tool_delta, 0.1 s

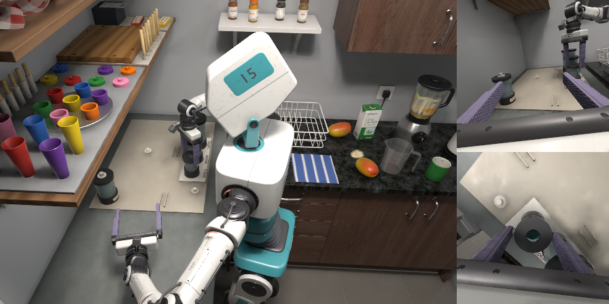R -161 975 1144, 0 100 0, -60 0 80, 87. L -313 917 770, -19 0 98, 98 0 19, 128. Base. Camera 1105, 1 64 77, 100 -1 0

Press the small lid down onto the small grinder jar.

R500500482 L500500500 B500500500
